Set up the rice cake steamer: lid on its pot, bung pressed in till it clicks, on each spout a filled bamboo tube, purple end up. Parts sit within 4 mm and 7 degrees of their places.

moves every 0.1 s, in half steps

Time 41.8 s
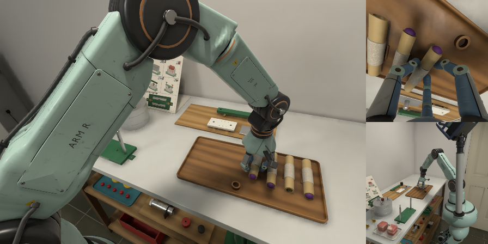C535 R548626361499600507410496544033t500474653i519512646m479512646e489509327

R479422516495514521500
R462420529493516522500
R447422540495518524500
R440424547493518525500
R438428548493516525500
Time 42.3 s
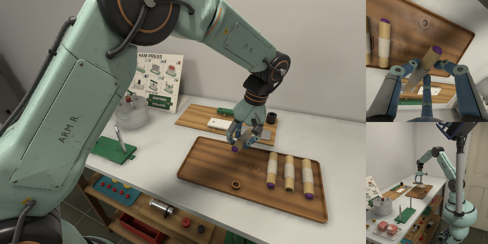C535 R535605370479598502421482559033t500474653i519512646m479512646e483504327

R436428548495518527500
R436428548496518525500
R436432548495518524500
R433434551495518527500
R430442553494518529500
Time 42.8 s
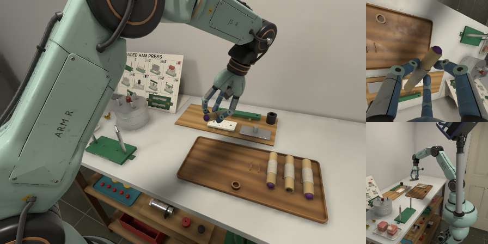C535 R517586383458591502438470573033t500474653i519513646m479512646e478502330

R428450555494520529500
R422460557493522531500
R421468559493522531500
R421480559493522531500
R421488559493522531500
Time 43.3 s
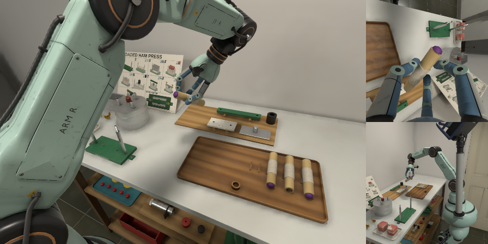C535 R494577399436577507464463585033t500474653i519513646m479512646e475503336

R421494559493522531500
R421498559493522531500
R421500559494522529500
R419498560494524532500
R422496557493524531500
